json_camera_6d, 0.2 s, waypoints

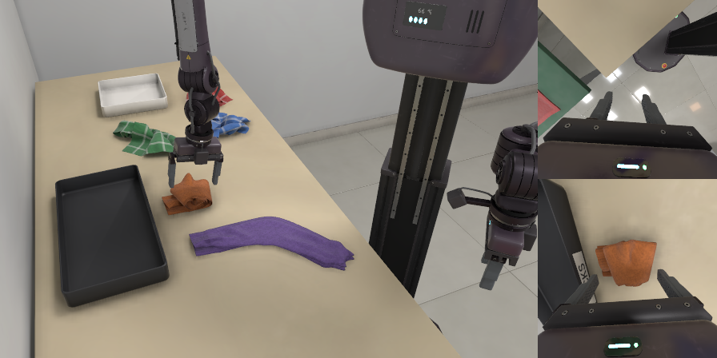R -198 5 1221, -18 83 52, 91 -6 41, 106. L 390 162 825, 1 80 60, 39 -55 74, 52. Base. Camera 803, 0 -80 -60
{"right": {"position": [-0.198, 0.005, 1.221], "rotation": [-0.377, -0.549, 0.746, 0.908, -0.061, 0.414], "gripper": 0.106}, "left": {"position": [0.390, 0.162, 0.825], "rotation": [-0.921, -0.229, 0.316, 0.390, -0.550, 0.738], "gripper": 0.052}, "base": [0.000, 0.000, 0.000]}

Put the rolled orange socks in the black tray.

{"right": {"position": [-0.198, 0.019, 1.231], "rotation": [-0.377, -0.550, 0.746, 0.908, -0.058, 0.416], "gripper": 0.106}, "left": {"position": [0.390, 0.163, 0.825], "rotation": [-0.921, -0.229, 0.316, 0.390, -0.550, 0.738], "gripper": 0.052}, "base": [0.000, 0.000, 0.000]}
